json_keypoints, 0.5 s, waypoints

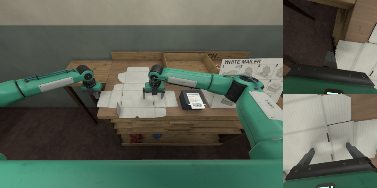R 577 -79 15, 0 0 -100, 1 -100 0, 109. L 587 308 6, 0 0 -100, 0 -100 0, 0. Base. Head 0 50. Camera 131 1 590, 64 0 -77, 0 -100 0
{"right": {"points": [576.9, -79.1, 134.8, 577.0, -14.4, 14.8, 577.7, -143.8, 14.8]}, "left": {"points": [587.3, 307.7, 126.0, 587.0, 297.8, 6.0, 586.9, 317.8, 6.0]}, "base": [0.0, 0.0, 0.000], "head": [-0.001, 0.879]}

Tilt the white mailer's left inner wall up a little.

{"right": {"points": [576.3, -78.2, 127.0, 576.0, -13.4, 6.9, 576.6, -143.4, 7.1]}, "left": {"points": [587.2, 290.2, 146.8, 586.9, 280.1, 26.9, 586.9, 300.2, 26.8]}, "base": [0.1, 0.1, 0.000], "head": [-0.003, 0.879]}
